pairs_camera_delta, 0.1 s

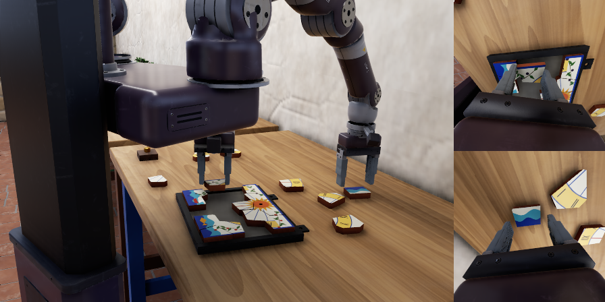R 332 74 1112, -1 96 29, -97 5 -22, 72. L -30 68 1057, -1 96 29, 100 2 -2, 52. Base. Camera 431, 1 -96 -29

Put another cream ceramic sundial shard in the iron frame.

R: position x=+2 y=+8 z=+5 rotation rx=+0.1 ry=+0.6 rz=-0.3 | L: position x=-1 y=+2 z=+1 rotation rx=+0.0 ry=-0.1 rz=-0.2 grip=-13 | base forward=+0 left=+0 turn_left=+0.0
